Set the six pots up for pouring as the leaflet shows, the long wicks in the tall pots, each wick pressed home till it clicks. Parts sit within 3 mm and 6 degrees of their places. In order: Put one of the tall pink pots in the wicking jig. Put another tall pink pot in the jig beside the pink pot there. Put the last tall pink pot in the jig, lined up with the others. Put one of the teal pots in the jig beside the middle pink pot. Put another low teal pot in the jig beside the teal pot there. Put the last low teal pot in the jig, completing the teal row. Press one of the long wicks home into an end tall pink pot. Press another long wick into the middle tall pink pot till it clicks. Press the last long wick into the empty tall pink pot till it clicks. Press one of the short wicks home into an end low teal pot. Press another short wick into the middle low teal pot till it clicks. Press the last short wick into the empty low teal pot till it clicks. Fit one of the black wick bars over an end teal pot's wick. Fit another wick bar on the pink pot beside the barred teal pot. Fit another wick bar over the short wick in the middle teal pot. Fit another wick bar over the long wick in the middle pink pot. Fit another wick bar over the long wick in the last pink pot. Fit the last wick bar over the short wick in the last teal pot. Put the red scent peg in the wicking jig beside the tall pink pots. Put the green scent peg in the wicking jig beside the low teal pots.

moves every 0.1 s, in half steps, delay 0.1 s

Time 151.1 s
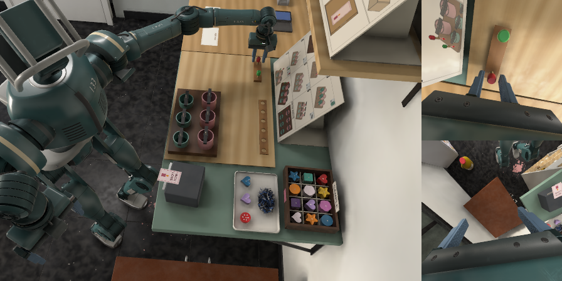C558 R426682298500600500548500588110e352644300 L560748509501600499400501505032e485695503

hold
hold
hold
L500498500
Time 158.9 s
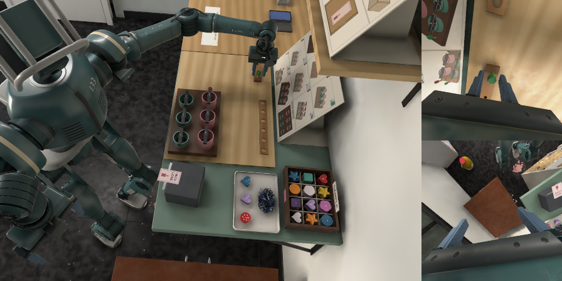C558 R426682298500600500548500588110e352644300 L559748489501600499400501506032e485697503

hold
hold
hold
L500498500
L500484500
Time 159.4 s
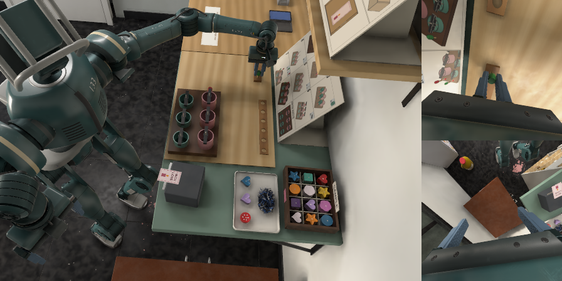C558 R426682298500600500548500588110e352644300 L559748489501600499400501506016e485697503

L497470499
L477466492
L452466484
L425472473
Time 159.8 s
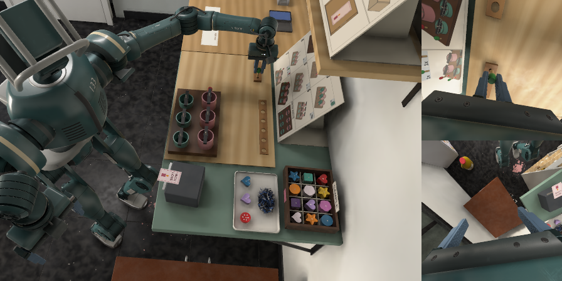C558 R426683298500600500548500588110e352644300 L557743488501600499400501506016e484696505

L405480467
L398488466499498503500
L397492464
L395494463
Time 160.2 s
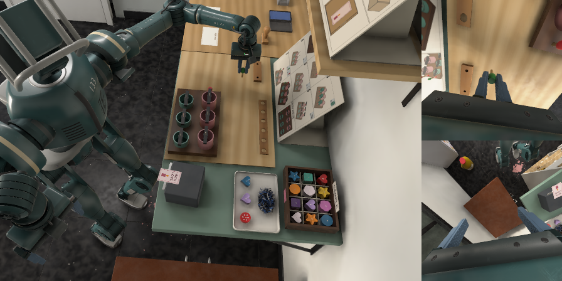C558 R426682298500600500548500588110e352644300 L539738481502600500400502506016e472695516

L395496464
L397498464
L396500462e459504526
L396502462e462506523
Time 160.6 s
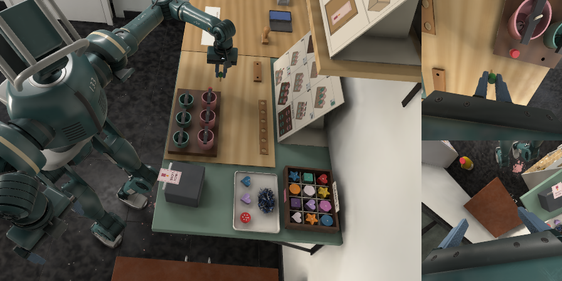C558 R426682298500600500548500588110e352644300 L519737474501600500400501506016e461695524

L397502464e467504519
L408504468e471502514
L424508474e479502511
L448512481e488502507
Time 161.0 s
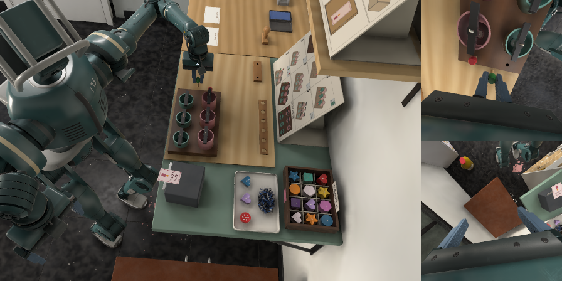C558 R426682298500600500548500588110e352644300 L494737466501600500400501506016e453696528

L471512488e493502505
L487506495
hold
hold
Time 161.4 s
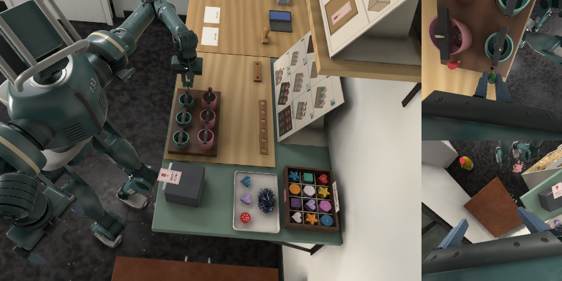C558 R426683298500600500548500588110e352644300 L487739463500600500400500505016e451696528

hold
L500504500
L500508500
L502510499
L502512499
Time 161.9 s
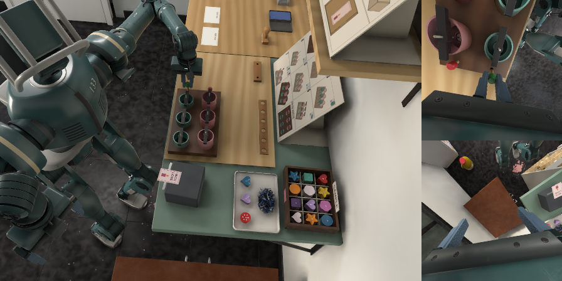C558 R426682298500600500548500588110e352644300 L486740463500600500400500505016e451696529

L500512500
L500512500
L500510500
L500510500
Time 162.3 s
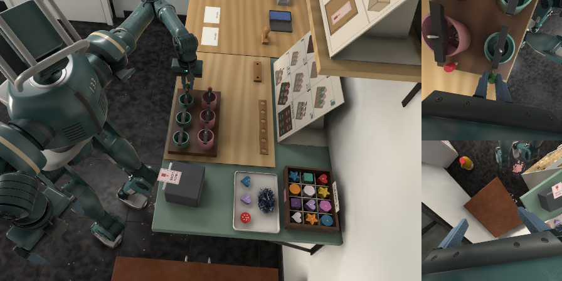C558 R426682298500600500548500588110e352644300 L487742463500600500400500505016e451696529

L500510500
L500510500
L500506500
L500500500
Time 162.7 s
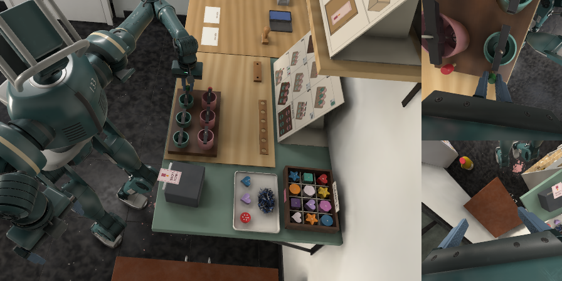C558 R426682298500600500548500588110e352644300 L487745462500600500400500505016e451696529

hold
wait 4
L500500500500500500513
hold
hold
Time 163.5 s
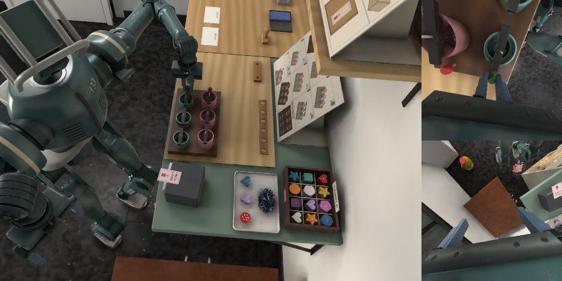C558 R426682298500600500548500588110e352644300 L487745463500600500400500505018e451696529

hold
hold
L500492500
L500478500500500500530
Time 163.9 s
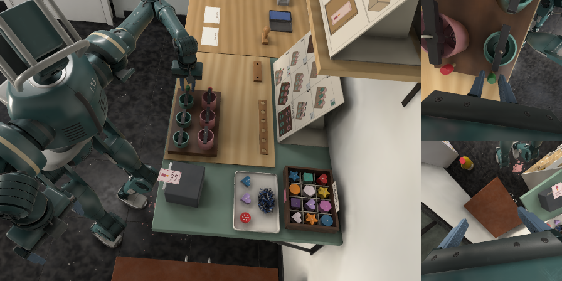C558 R426682298500600500548500588110e352644300 L487745463500600500400500505029e451696529

L502460510
L506442524
L511432541
L516430558500500500500
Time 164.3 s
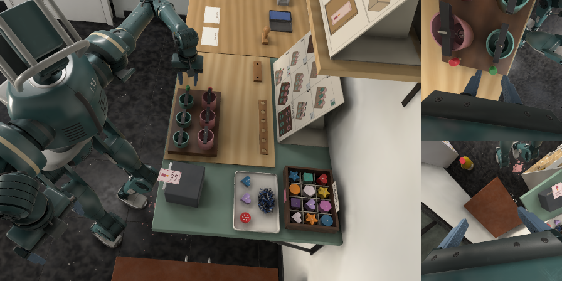C558 R426683298500600500548500588110e352644300 L487736465500600499400500506048e450696529

L518430566
L517432571
Re500500500 L515442565e479486507
L515454559e476476506
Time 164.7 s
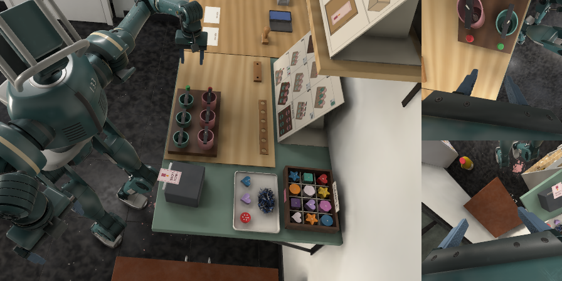C558 R426682298500600500548500588110e352644300 L491721479501600499400501506059e445697531

L513470545e478476505
L508488529e480480504
L504498515e490492502
hold
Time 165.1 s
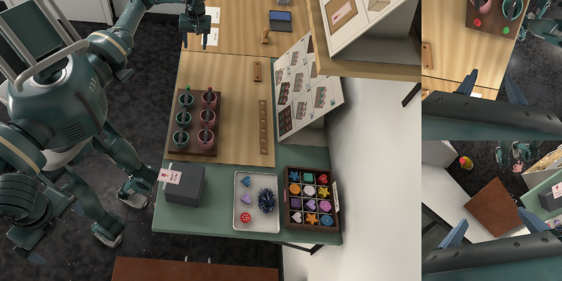C558 R426683298500600500548500588110e352644300 L493714489500600499400501506059e440692532

L501500502
hold
hold
hold
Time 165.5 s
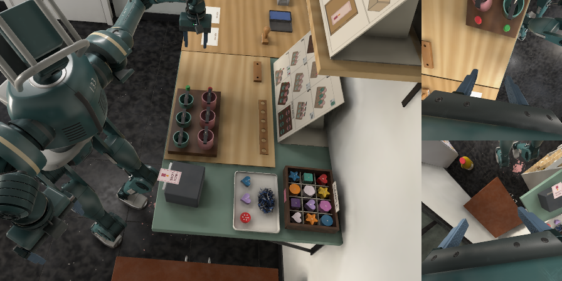C558 R426682298500600500548500588110e352644300 L493714490501600499400501506059e439692532

hold
hold
hold
hold
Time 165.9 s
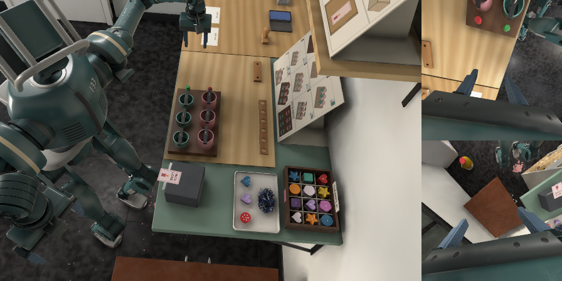C558 R426682298500600500548500588110e352644300 L493714490501600499400501506059e439692532

done
